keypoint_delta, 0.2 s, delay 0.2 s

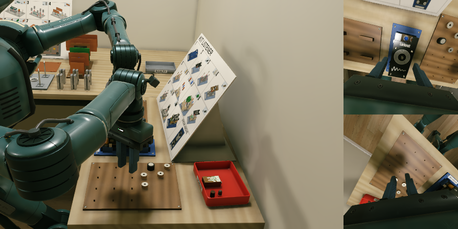R -70 506 705, 0 100 1, -82 -1 58, 24. L -103 514 905, 0 100 0, 8 0 -100, 68. Base. Camera 584, 3 46 89, 100 -7 0

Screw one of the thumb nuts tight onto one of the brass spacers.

R503489507503500502499501495 L483460558 B500500500
